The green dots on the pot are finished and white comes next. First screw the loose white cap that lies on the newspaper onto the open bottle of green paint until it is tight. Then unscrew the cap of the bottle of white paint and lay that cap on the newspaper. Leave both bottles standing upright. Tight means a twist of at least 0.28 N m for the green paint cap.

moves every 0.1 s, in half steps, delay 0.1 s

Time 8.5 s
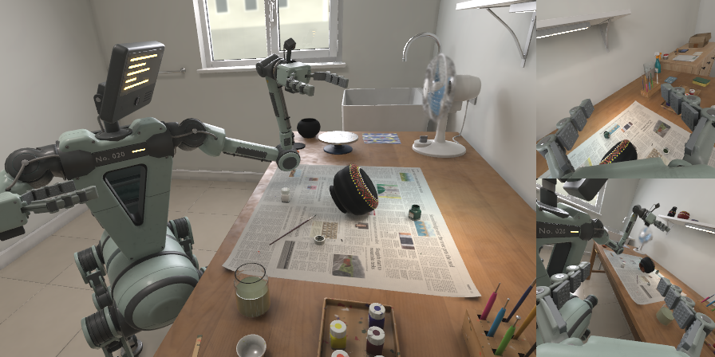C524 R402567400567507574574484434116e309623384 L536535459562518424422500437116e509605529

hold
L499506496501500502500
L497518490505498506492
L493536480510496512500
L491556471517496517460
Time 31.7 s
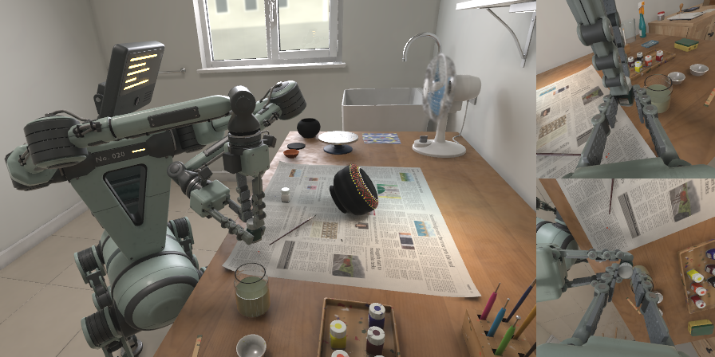C524 R485590403500600500560500420026e401540393 L483601404572534440436500423028e509544472

R497506500500594500500
R499506498498594501500
R500506500498594501500
R500506500498594501500
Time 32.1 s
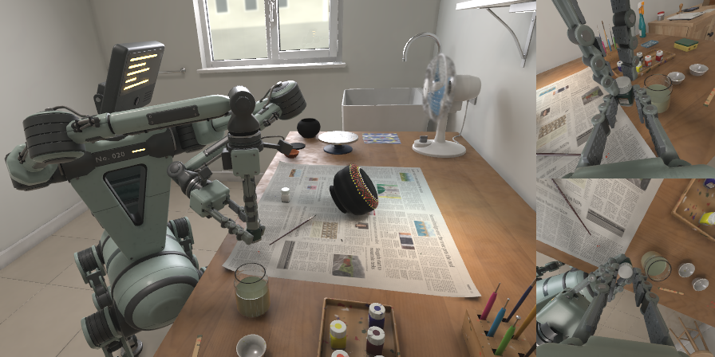C524 R485590403500600500494500400026e401538393 L483601404572534440436500423028e509544472

R498504501498592501500
R498506501500592500500
R498506501500594500500
R500506500498594501500
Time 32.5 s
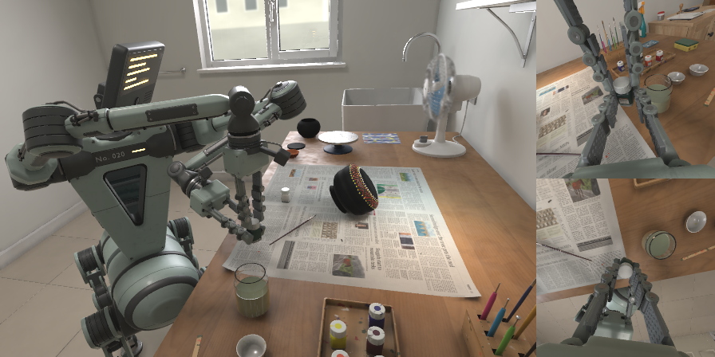C524 R485590403501600500431501428026e400536394 L483601404572535440436500423028e509544472

R500506500498594501500
R500506500500594500500
R497508500501592502500
R500506500500592503500
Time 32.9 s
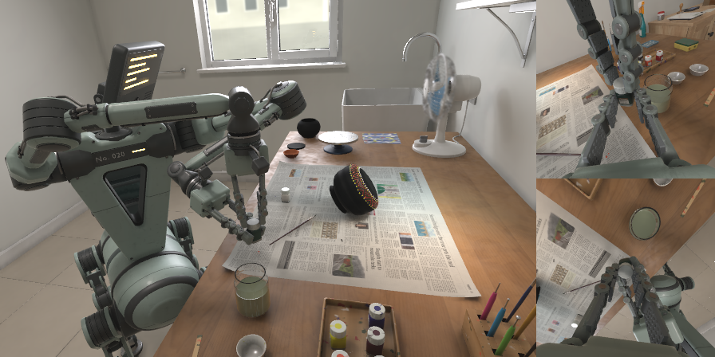C524 R485590403501600500400501491026e400533396 L483601404572535440436500423028e509544472

R500506500498594501500
R498506501498594501500
R498506501500592500500
R500506500501592502500
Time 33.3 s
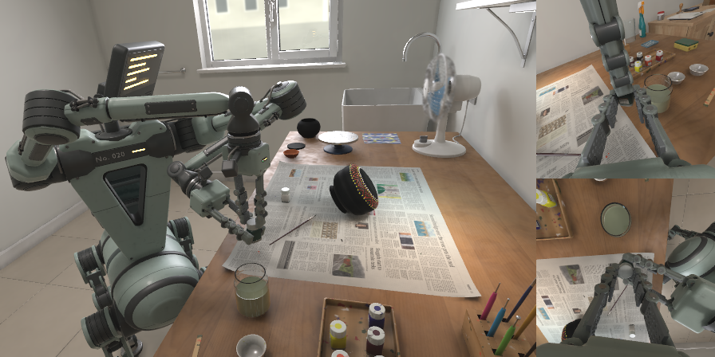C524 R485590403500600500413500550026e400530398 L483601404572535440436500423028e509544472

R500504500500586503500
R500506500498572501500
R498506501500546500500
R498506501500520500500
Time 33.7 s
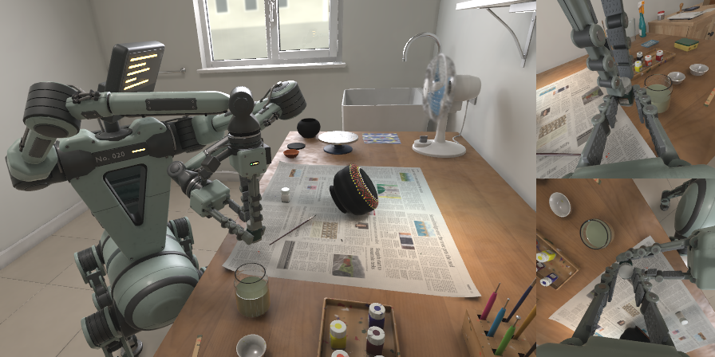C524 R485591403500600500459500591026e400528401 L483601404572535440436500423028e509544473

hold
hold
R500506500501500502514
hold
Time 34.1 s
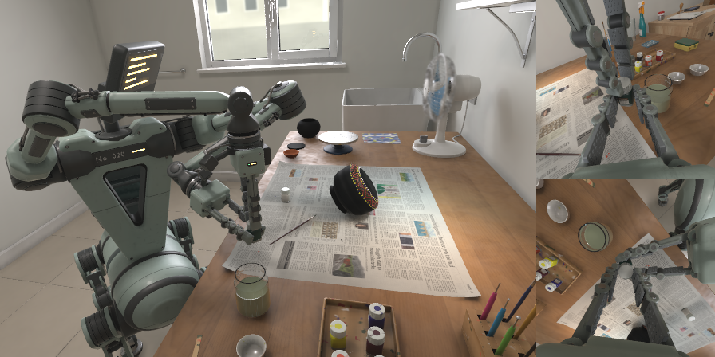C524 R485591403500600500468500595026e400527401 L483601404572535440436500423028e509544472

hold
hold
hold
hold
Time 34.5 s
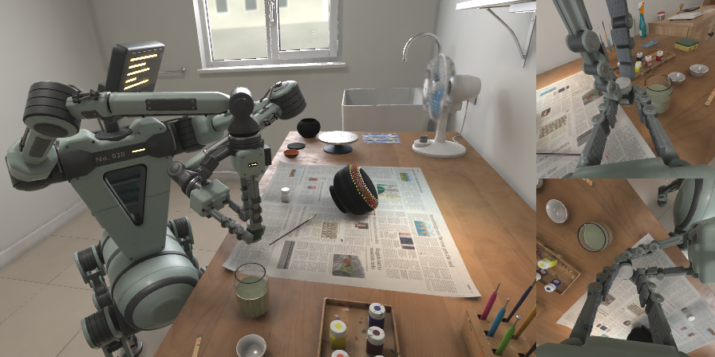C524 R485591403500600500467500595040e400527401 L483601404572534440436500423028e509544472

R498502501500492500500
R498502501500468500500
R500502500500440500500
R500500500500418500500
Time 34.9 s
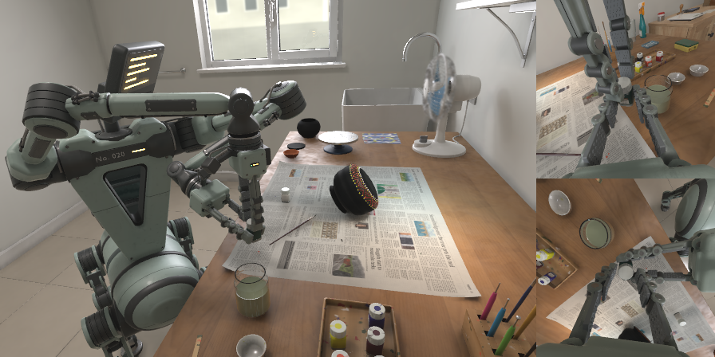C524 R485591403500600500452500588040e400528400 L483601404572534440436500423028e509544472

R500500500500406500500
R499500498500400500500
R500500500500400500500
R500500500500400500500
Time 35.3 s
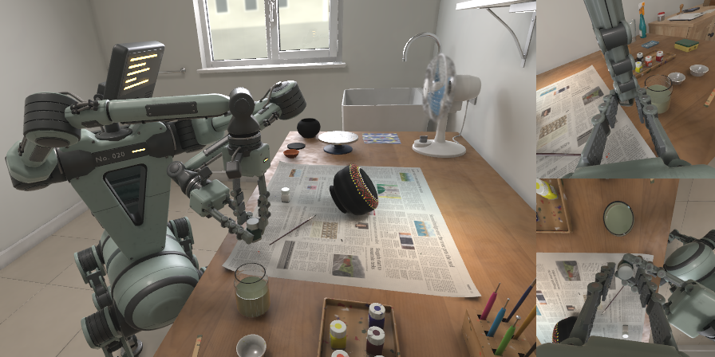C524 R485591403500600500406500534040e400531397 L483601404572534440436500423028e509544472

R500500500500400500500
R500500500500400500500
R500500500500400500500
R500500500500400500500
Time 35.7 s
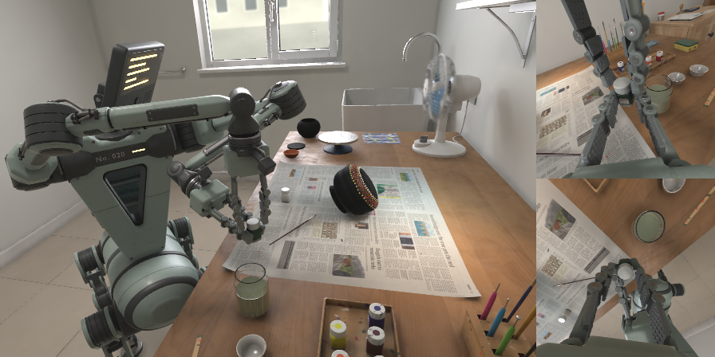C524 R485591403500600500409500459040e400535395 L483601404572534440436500423028e509544472

R500500500500400500500
R500500500500400500500
R500498500500400500500
R500498500500400500500
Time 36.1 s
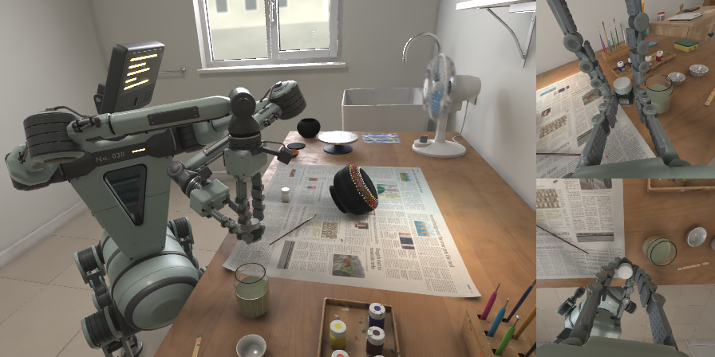C524 R485591403500600500454500411040e401538393 L483601404572534440436500423028e509544472

R500500500500400500500
R500500500500400500500e500506497
R500500500500404500500
R500500500500422500500
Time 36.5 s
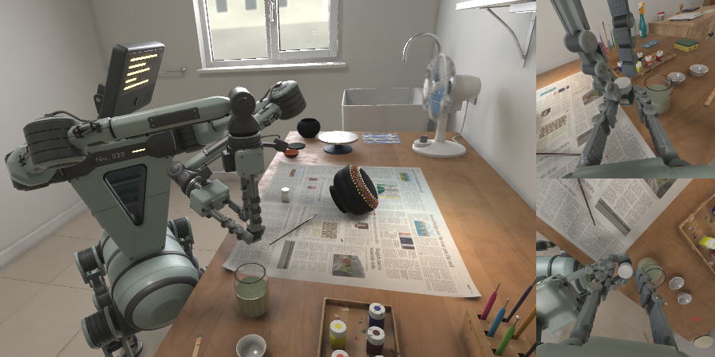C524 R485591403500600500537500407040e401540392 L483601404572534440436500423028e509544472

R500500500501444502476
R500500500501462502500
R501500502500476500500
R500500500500488500500
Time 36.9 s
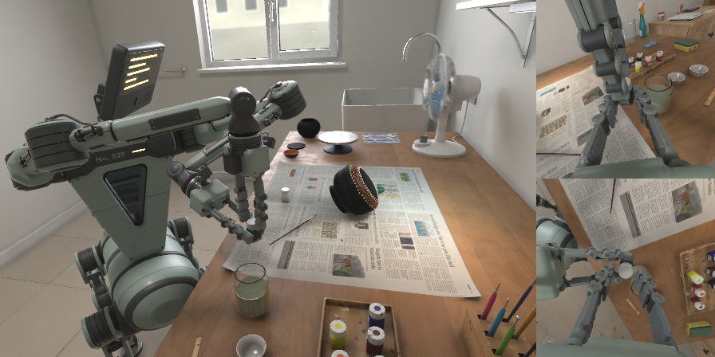C524 R485591403499600500570500429037e402542392 L483601404572534440436500423028e509544472

hold
hold
R500500500
hold
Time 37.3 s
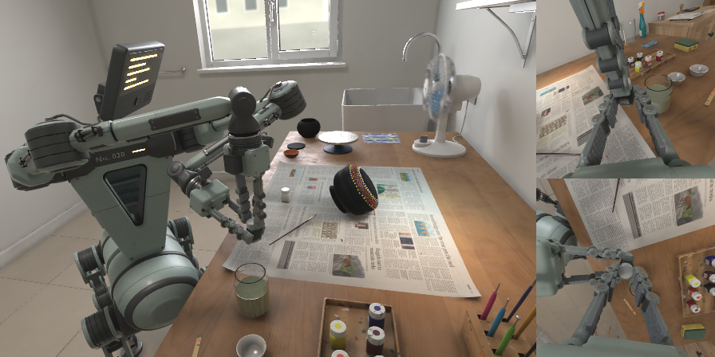C524 R485591403500600500573500431026e402542392 L483601404572534440436500423028e509544472

hold
R500500500500528500500
R500500500500558500500
R500500500500578500500
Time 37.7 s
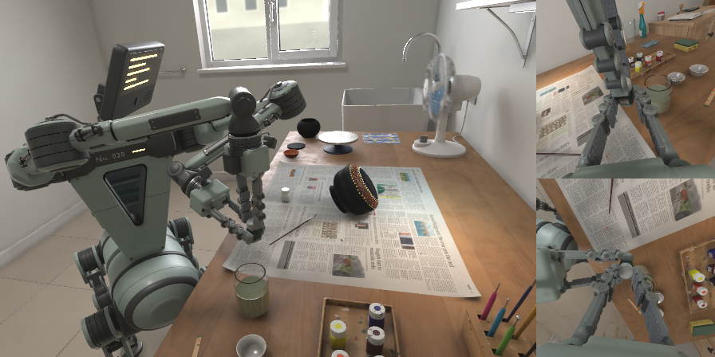C524 R485591403500600500566500425026e402542392 L483601404572534440436500423028e509544472

R500500500500590500500
R500500500499596498500
R500500500499598498500
R500500500500598500500
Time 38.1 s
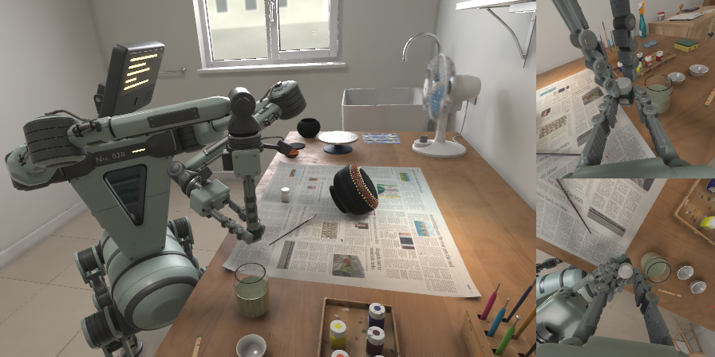C524 R485591403500600500497500400026e401540393 L483601404572534440436500423028e509544472

R500500500500598500500e499482508
R500500500498598501500
R500500500498598501500
R500500500500598500500
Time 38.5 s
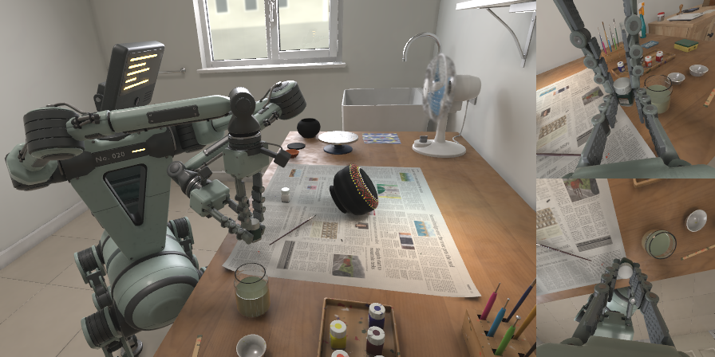C524 R485591403500600500430500429026e401537394 L483601404572534440436500423028e509544472

R500500500500596500500
R499500498498590501500
R500500500498582501500
R500500500498568501500
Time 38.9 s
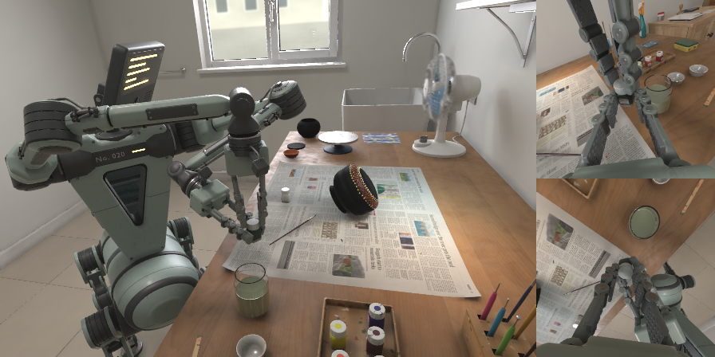C524 R485591403500600501400500492026e400534395 L483601404572534440436500423028e509544472

R500500500498556501500
R500500500500550500500
R500500500500548500500
R499500498498550501500
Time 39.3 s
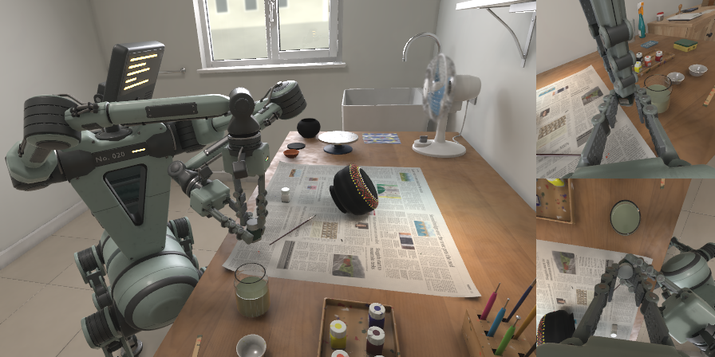C524 R485591403500600501406500533026e400532397 L483601404571534439435500424028e510544473

R500500500498548501500
R500500500500530500500 L501500502502494499500
hold
hold
